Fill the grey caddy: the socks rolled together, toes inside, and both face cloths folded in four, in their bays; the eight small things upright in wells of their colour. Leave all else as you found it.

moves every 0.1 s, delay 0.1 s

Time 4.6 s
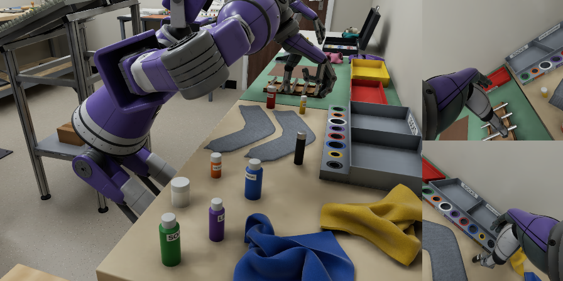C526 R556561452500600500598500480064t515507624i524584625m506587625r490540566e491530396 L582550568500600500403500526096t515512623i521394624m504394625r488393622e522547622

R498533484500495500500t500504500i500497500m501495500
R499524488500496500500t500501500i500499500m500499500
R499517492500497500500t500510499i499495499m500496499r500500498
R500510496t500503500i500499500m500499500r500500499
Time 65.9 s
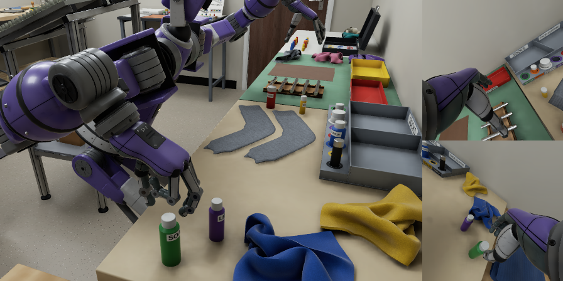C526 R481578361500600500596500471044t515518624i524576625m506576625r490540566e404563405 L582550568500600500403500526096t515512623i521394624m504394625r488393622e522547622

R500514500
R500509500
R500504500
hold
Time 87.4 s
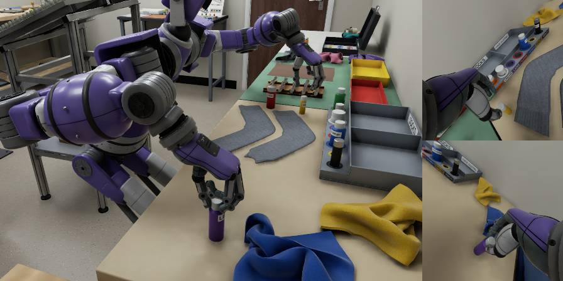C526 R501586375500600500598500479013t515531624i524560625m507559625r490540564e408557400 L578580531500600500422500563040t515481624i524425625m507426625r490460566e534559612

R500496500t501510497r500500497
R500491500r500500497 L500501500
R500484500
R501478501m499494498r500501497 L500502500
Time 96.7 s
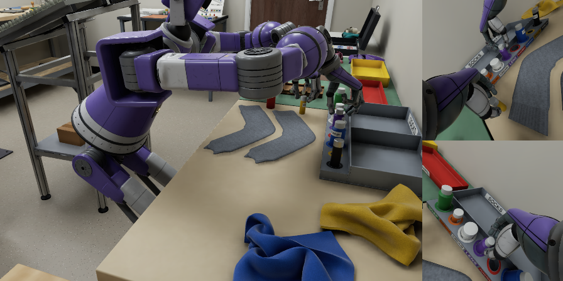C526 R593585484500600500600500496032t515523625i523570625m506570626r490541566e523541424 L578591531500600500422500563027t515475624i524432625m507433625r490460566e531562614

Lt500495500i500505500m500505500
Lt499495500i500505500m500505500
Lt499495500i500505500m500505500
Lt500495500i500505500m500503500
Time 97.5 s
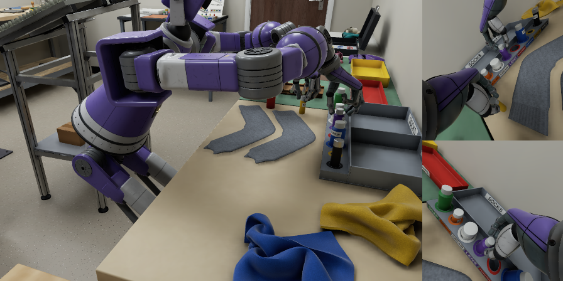C526 R593585484500600500600500496032t515523625i523570625m506570626r490541566e523541424 L578591531500600500422500563014t515470625i524442626m506439625r490460566e531562614

hold
Lt501489497i499505498r500500497
Lm500507497r500500497
Lt501489496r500500497
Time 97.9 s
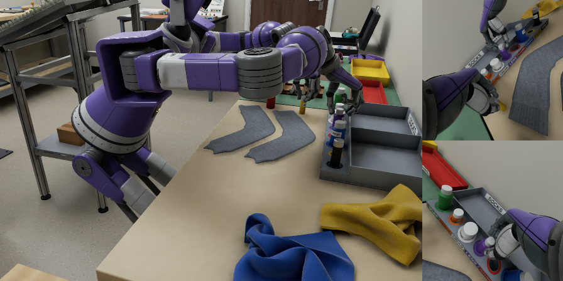C526 R593585484500600500600500496032t515523625i523570625m506570626r490541566e523541424 L578591531500600500422500563011t515467625i524442625m506440626r490460562e531562614

Lr500500497
R500499500 L500499500
R500495500 L500496500t500488497r500499497
R500489500 L500491500
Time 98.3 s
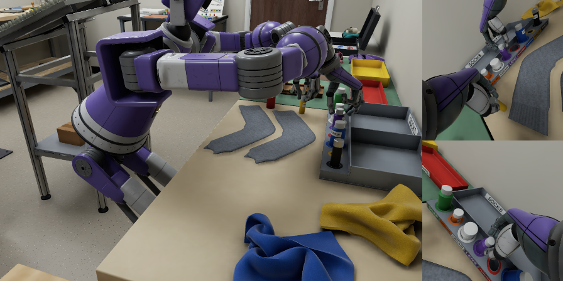C526 R593585484500600500600500496032t515523625i523570625m506570626r490541566e523541424 L578591531500600500422500563011t515468624i524442625m506440626r490460559e531562614

R500483500 L500486500
R500476500 L500480500r500499499
R498470499 L500475498
R495470494 L499473495i499505498r500499499
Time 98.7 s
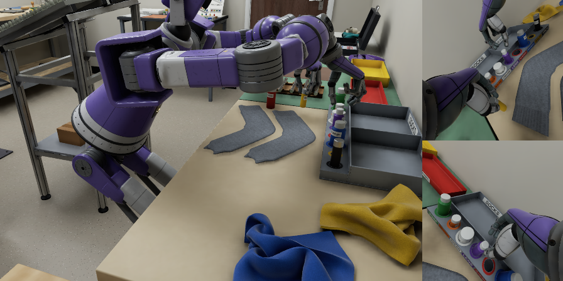C526 R593574484500600500600500496032t515523625i523570625m506570626r490541566e523536425 L578582531500600500423500563011t515467625i524442625m506440626r490458557e533559612

R488476484 L498474488r500499499
R480484476e484490478 L497478479m500507497r500499499
R476491472e480494473 L496483473
R476495472e479499473 L496488471
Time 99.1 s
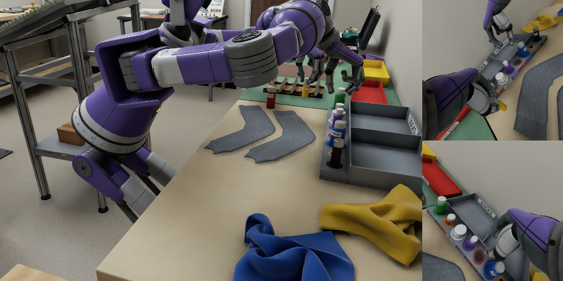C526 R586567476501600499600499496032t515523625i523570625m506570626r490541566e518533419 L577573524500600500422500563011t515468625i524442625m506440626r490457556e539558607

R476496472e477501473 L496493470
R475496471e475500474 L496496469500499500500t500487496
R474496470 L497498468
R475495471 L497499468i499506498m500508497
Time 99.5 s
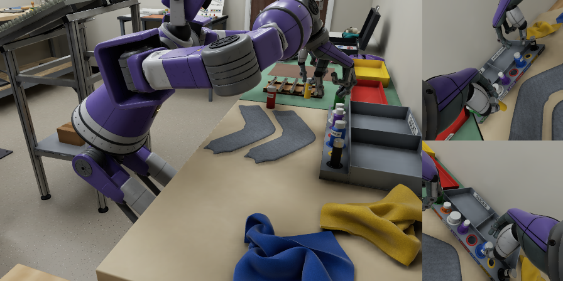C526 R574565462501600500600499496032t515523625i523570625m506570626r490541566e504533404 L575570509500600500422500562011t515467625i524442625m506440626r490457556e550556591

R475495471 L497500468t500486496
R476496472 L497500469e511494473
R475496471 L496500468500499500500i498506498e510494472
R475496471 L496500468
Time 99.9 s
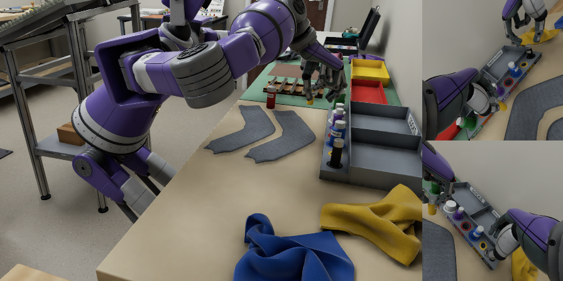C526 R563562449501600500600499496032t515523625i523570625m506570626r490541566e491535394 L574570495500600500421500562011t515467625i524442625m507439626r490457556e555555578

R475496471 L496501469t500485495
R476497472500500501500 L497500469
R475498472 L497499468
R475499471 L497500468500499500500
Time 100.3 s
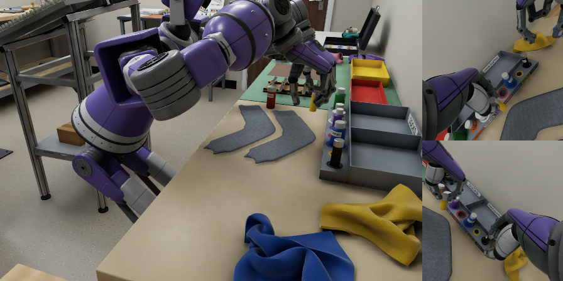C526 R551561437500600500600500496032t515523625i523570625m506570626r490541566e475538388 L572570481500600500421500562011t515467624i524442625m507439626r490457556e558553564

R475500471 L497500469
R474500472 L497500469
R474500472 L497500469499499499500
R474500471 L499502468
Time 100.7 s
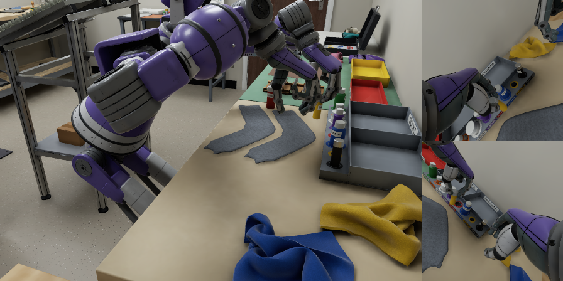C526 R541561426500600500600500496032t515523625i523570625m506570626r490541566e463540385 L571570468500600501421499561011t515467624i524442625m507439626r490457556e558552554

R475500471 L503505469e498495474
R475499472 L506508470500499500500
R475499472 L510510473500498500500
R475500472 L513512474499498499500
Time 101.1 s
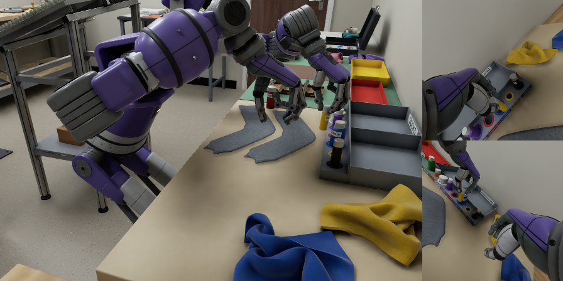C526 R528561411500600500600500496032t515523625i523570625m506570626r490541566e442545385 L574573453500600501419499559011t515467624i524442625m507439626r490457556e557551539

R476500473 L513513477
R478500476 L511514481500499500500
R482500481 L507515488
R486500485 L503514493
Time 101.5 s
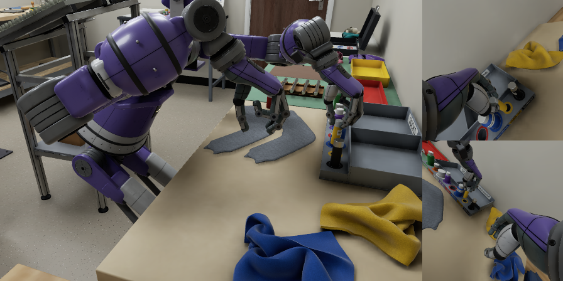C526 R520561402500600500600500496032t515523625i523570625m506570626r490541566e432547388 L578578445499600501418499558011t515467624i524442625m507439626r490457556e555552532

R491500489e493505502 L501511498499500499500
R495500494 L500507500m499509496
R498500497
hold
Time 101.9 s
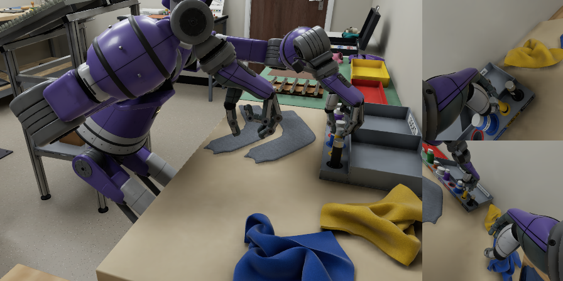C526 R516561398500600500600500496032t515523625i523570625m506570626r490541566e428549389 L578583444500600500418500558011t515467624i524442625m506439626r490457556e555555531

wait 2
L500501500
L500502500
L500503500
L500504500
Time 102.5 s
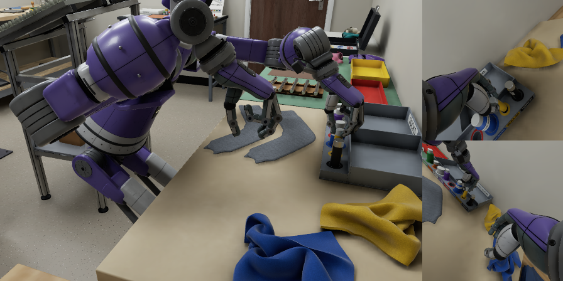C526 R516561398500600500600500496032t515523625i523570625m506570626r490541566e428549389 L578583444500600500418500558011t515467624i523442625m506439626r490457556e555556532

L500504500
L500504500
L500504500
L500504500
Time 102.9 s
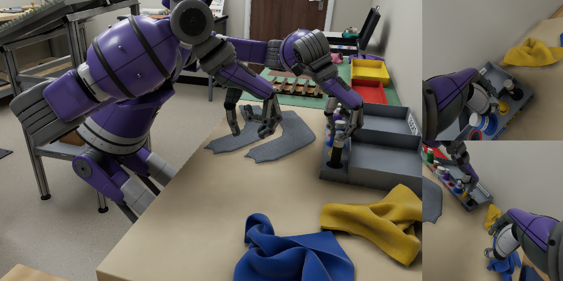C526 R516561398500600500600500496032t515523625i523570625m506570626r490541566e428549389 L578585444500600500418500558011t515467624i523442625m506439626r490457556e555557532

L500504500
L500504501
L500504501
L500504500
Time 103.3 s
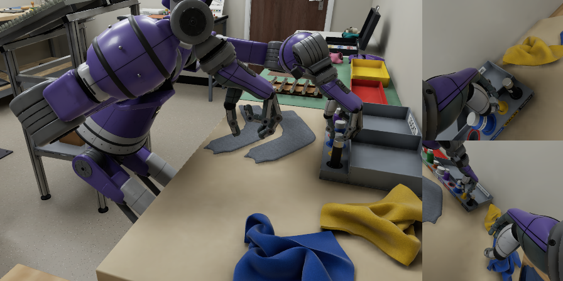C526 R516561398500600500600500496032t515523625i523570625m506570626r490541566e428549389 L578586444500600500418500558011t515467624i523442625m506439626r490457556e555558532

L500504500t499486496
L500504500
L500504500e500497501
L500504500e500497501
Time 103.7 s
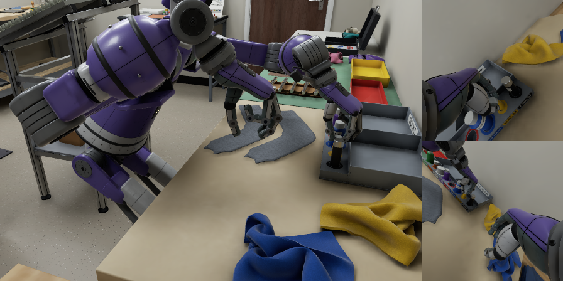C526 R516561398500600500600500496032t515523625i523570625m506570626r490541566e428549389 L578589444500600500418500558011t514467625i523442625m506439626r490457556e555558533

L500504500e499503500
Re502503499 L500505500e500503500
L500503499e500501500
L500503500
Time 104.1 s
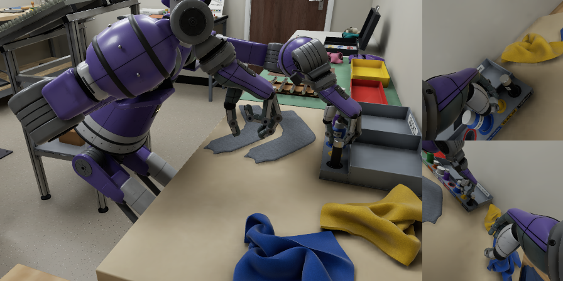C526 R516561398500600500600500496032t515523625i523570625m506570626r490541566e428549389 L578590444501600500418501558011t514467625i523443625m506440626r490457556e555559533

L500500500
hold
hold
hold
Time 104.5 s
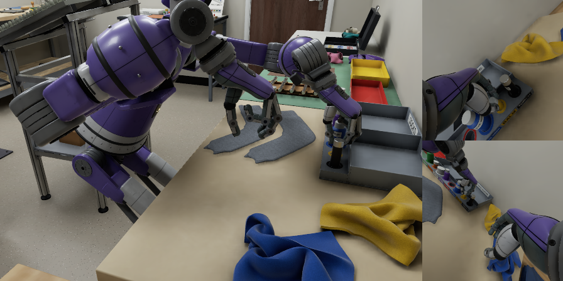C526 R516561398500600500600500496032t515523625i523570625m506570626r490541566e428549389 L578590444500600500418500558011t514467625i523443625m506440626r490457556e555559533

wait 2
Lt500492498i500503499m500505498
Lt500501500i500501500m500501500
Li500499500m500499500
Lt500501500i500498500m500498500
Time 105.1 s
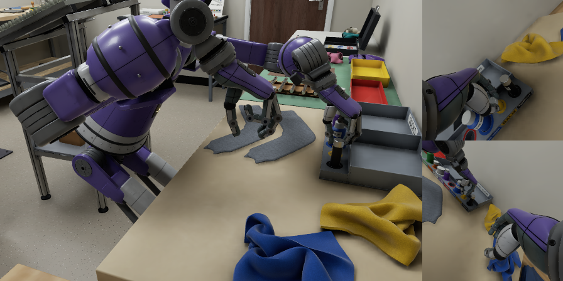C526 R516561398500600500600500496032t515523625i523570625m506570626r490541566e428549389 L578590444500600500418500558014t514470625i524442625m506439626r490457556e555559533

Lt500501500i500497500m500497500
Lt500502500i500497500m500497500
Lt500506500i500492500m500494500r500501504
Lt501505499r500503506
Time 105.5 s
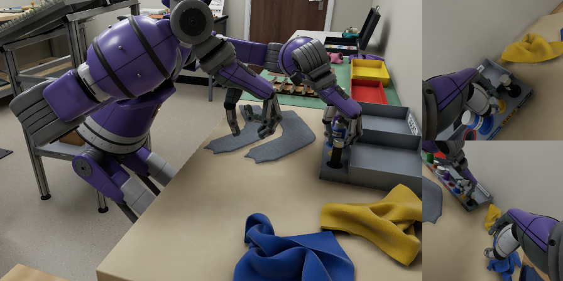C526 R516561398500600500600500496032t515523625i523570625m506570626r490541566e428549389 L578590444500600500418500558019t514471625i524439625m506436626r490457556e555559533

Lr500502507
Lt501501500r500501506
Li500499500
Lr500500502
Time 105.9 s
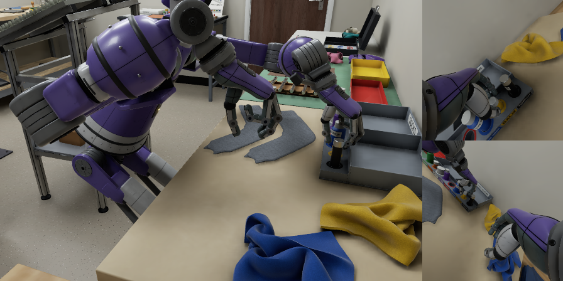C526 R516561398500600500600500496032t515523625i523570625m506570626r490541566e428549389 L578590444500600500418500558029t515475625i524432625m506431626r490460565e555559533

Lr500500501
Lr500500501
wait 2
L500496500t500505500i500494501m500495500
L500491500t500510500i500489501m500489500
L500484500i500490500
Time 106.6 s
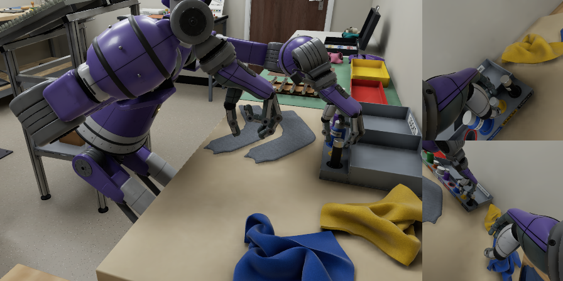C526 R516561398500600500600500496032t515523625i523570625m506570626r490541566e428549389 L578589444500600500418500558034t515478625i524428626m506428626r490460566e555558533

L500478500
L500472501
L499468504
L495470515500502500500
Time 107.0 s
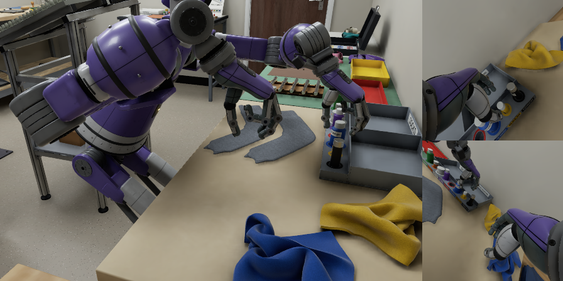C526 R516561398500600500600500496032t515523625i523570625m506570626r490541566e428549389 L578578445500600500418500558049t515485625i524421625m506420626r490460566e555554531

L492475527500504500500
L490485536500505501500e508496534
L488495540500506501500
L487498542501506501500
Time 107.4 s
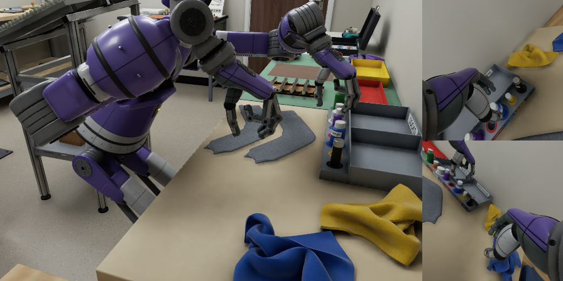C526 R516561398500600500600500496032t515523625i523570625m506570626r490541566e428549389 L574569457500600499422501563050t515485625i524420625m506420626r490460566e557550541

L487499542501506501500
L487500542501506501500
L488501542500506501500
L489501543500506501500
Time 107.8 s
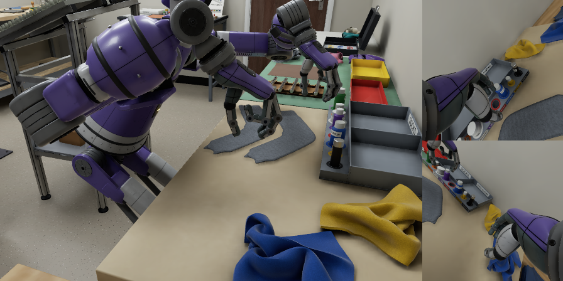C526 R516561398500600500600500496032t515523625i523570625m506570626r490541566e428549389 L569569476500600500428500569050t515485625i524420625m506420626r490460566e558553558

L490501543501506501500e492504543
L490502542501506500500e489502545
L490503543501506500500e486503545
L491503543501505501500e484506542
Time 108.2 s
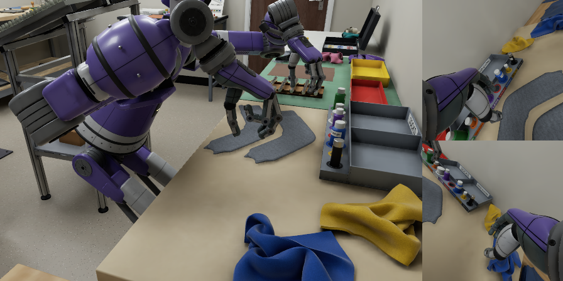C526 R516561398500600500600500496032t515523625i523570625m506570626r490541566e428549389 L564569495501600500435501576050t515485625i524420625m506420626r490460566e555555578

R500500500 L491502543500505501500e479505544
L490502543500505501500
L490502543500506501500
L491503543501506501500
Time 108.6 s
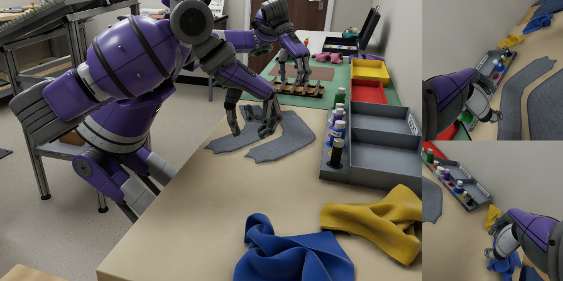C526 R516561398500600500600500496032t515523625i523570625m506570626r490541566e428549389 L560570513500600499441501581050t515485625i524420625m506420626r490460566e546557597

L491502543501505501500
L490502543500505501500
L490503542500505500500
L491508541501505500500
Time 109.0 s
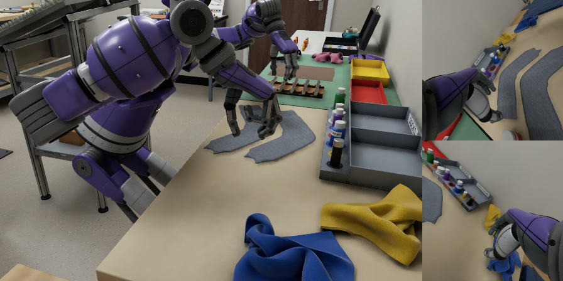C526 R516561398500600500600500496032t515523625i523570625m506570626r490541566e428549389 L556571533500600500448500585050t515485625i524420625m506420626r490460566e529556616

L492514535500505501500
L495522524500503501500
L498528511
L500527503
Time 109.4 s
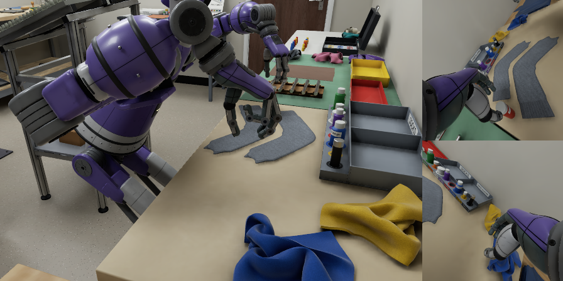C526 R516561398500600500600500496032t515523625i523570625m506570626r490541566e428549389 L553580546500600500453500588050t515485625i524420625m506420626r490460566e505545630

L500522501
L500514501
L500509500
hold
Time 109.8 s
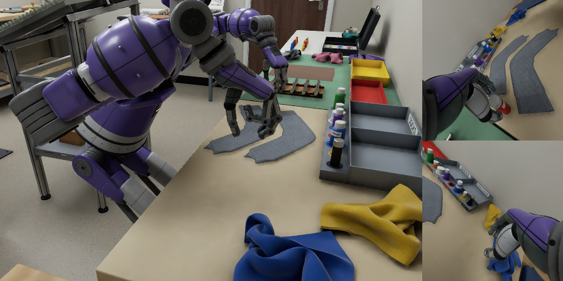C526 R516561398500600500600500496032t515523625i523570625m506570626r490541566e428549389 L553587546500600500453500588050t515485625i524420625m506420626r490460566e503544630

L500501500
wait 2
Lt500493500i500505500m500506500
hold
Lt500494500i500505500m500506500
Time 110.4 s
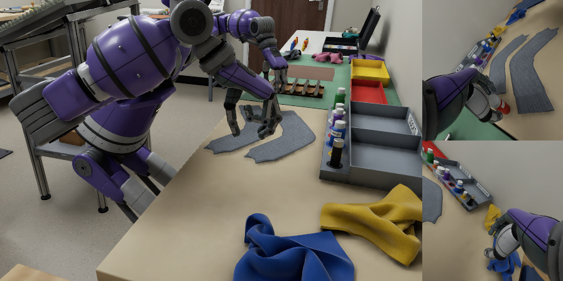C526 R516561398500600500600500496032t515523625i523570625m506570626r490541566e428549389 L553588546499600500453500588043t515482625i524423625m506424626r490460566e503544630

Lt500495500i500505500m500506500
Lt500496500i500505500m500506500
Lt500495500i500505500m501506500
Lt500495500i500505500m501506500
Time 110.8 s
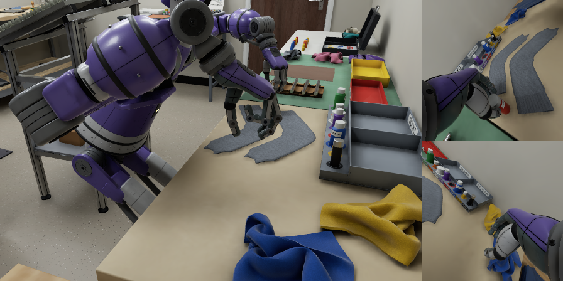C526 R516561398500600500600500496032t515523625i523570625m506570626r490541566e428549389 L553588546499600500453500588030t515476625i524429625m506431626r490460566e503544630

Lt500495500i500505500m500506500
Lt500500499i500505500m500501499
Lt500500499i500503500
Lt501491498i499502499m500505498r500500499
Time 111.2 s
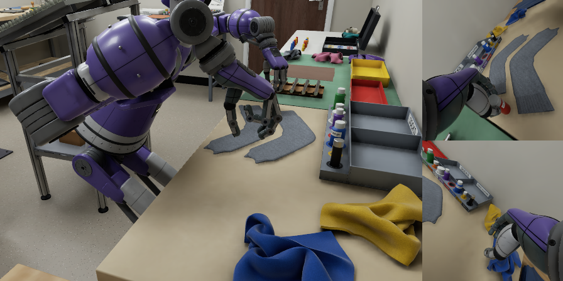C526 R516561398500600500600500496032t515523625i523570625m506570626r490541566e428549389 L553588546500600500453500588026t515475625i524434626m507434626r490460566e503544630

Lt501484497i499504499m499508498r500500497
hold
Li499505499r500500497
Li499506498m500508497r500500497
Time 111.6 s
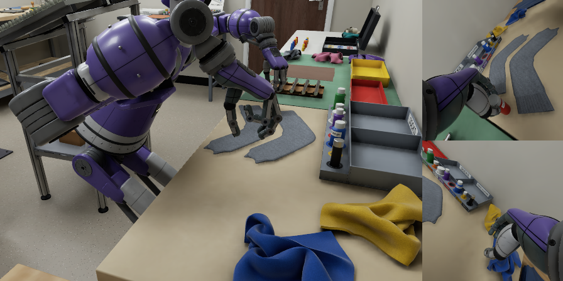C526 R516561398500600500600500496032t515523625i523570625m506570626r490541566e428549389 L553588546500600500453500588023t515473625i524434626m506434626r490460563e503544630

hold
Lr500500497
hold
Lt500486496i499506498r500499497
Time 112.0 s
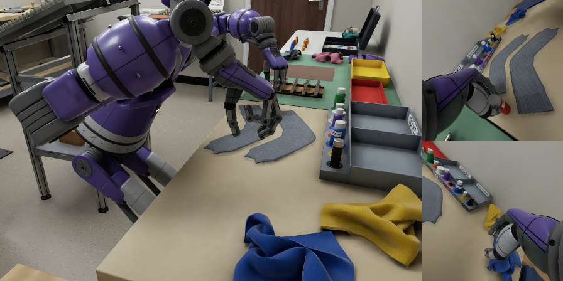C526 R516561398500600500600500496032t515523625i523570625m506570626r490541566e428549389 L553588546500600500453500588023t515473625i523434625m506434626r490460560e503544630

Re504505499 L500498500t500485496m500508497e501506500
L500494500i499507498r500499498
L500488499t501485496m500509497r500499499
L500482500r500499499
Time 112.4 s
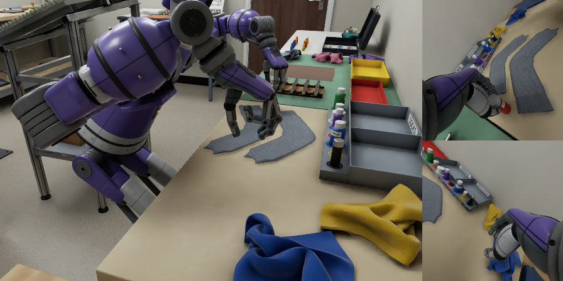C526 R516561398500600500600500496032t515523625i523570625m506570626r490541566e429550389 L553587546499600500453500588023t515473625i523434625m506434626r490459557e504546630

L501478496t501484496r500499499
L503475488500498500500r500499499
L506480478500496500500
L508489470500494500500t501483495
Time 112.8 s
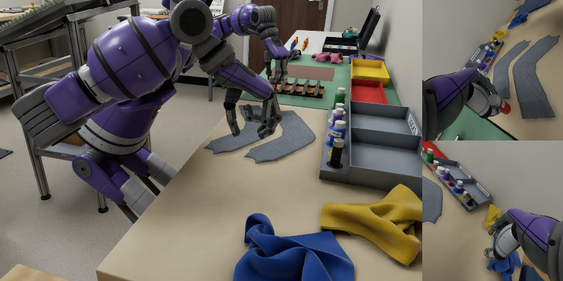C526 R516561398500600500600500496032t515523625i523570625m506570626r490541566e429550389 L554576542500600500451500587023t515473625i523434625m506434626r490457556e514552626

L509494465500493500500i499508498m500510497
L509496465500492500500
L509496465500492499500
L509497465500493499500
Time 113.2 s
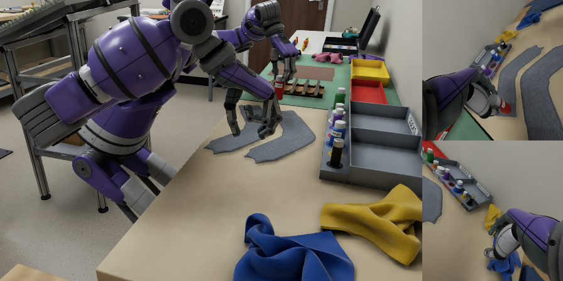C526 R516561398500600500600500496032t515523625i523570625m506570626r490541566e429550389 L557574529499600500442500582023t515473625i524434625m507434626r490457556e531559615

L509497464500493500500
L509496464500493500500
L509496464500493499500
L509497465500493499500
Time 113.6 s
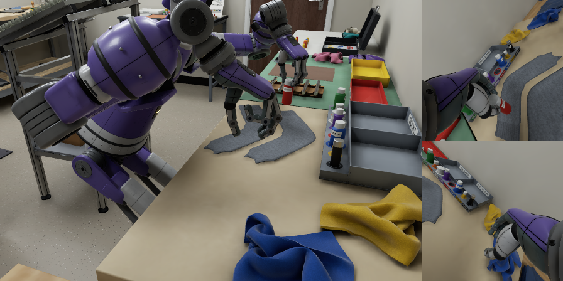C526 R516561398500600500600500496032t515523625i523570625m506570626r490541566e429550389 L562572512499600500433499574023t515473625i524434625m507434626r490457556e549561593

L509497464500493500500
L509497465500493500500
L510497466499493499500
L512498466499493499500
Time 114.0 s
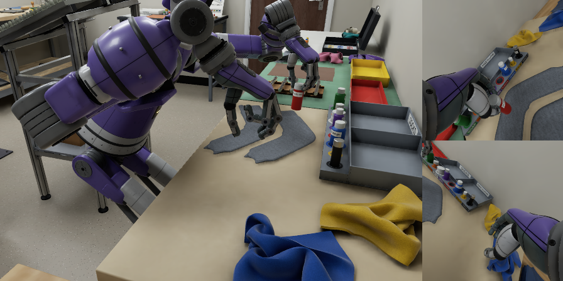C526 R516561398500600500600500496032t515523625i523570625m506570626r490541566e429550389 L566570496499600500425499566023t515473625i524434625m507434626r490457556e556559575

L515499467500493499500
L517501469500493499500e506492470
L521503472500494499500e503494475
L525505476499495500500e502498478
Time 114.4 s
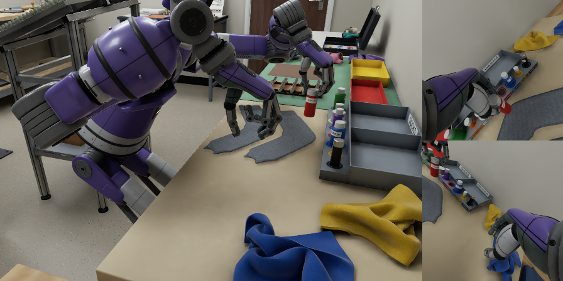C526 R516561398500600500600500496032t515523625i523570625m506570626r490541566e429550389 L572570483500600501419500559023t515473625i524434625m507434626r490457556e558557564

L527507480499495500500e501500482
L529509483500495499500e500502484
L524510487499497499500e500501489
L514514493e500505495
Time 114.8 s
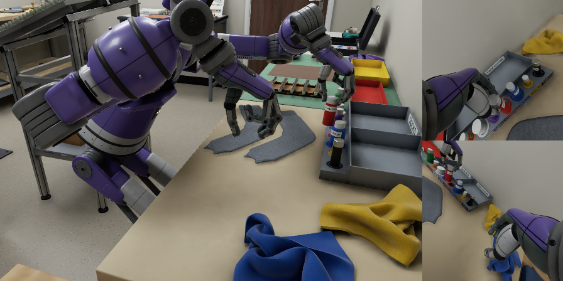C526 R516561398500600500600500496032t515523625i523570625m506570626r490541566e429550389 L584573473500600501415500552023t515473625i524434625m507434626r490457556e559556555

L508514497500499499500
L503510499
L500507500
L500502501499500500500
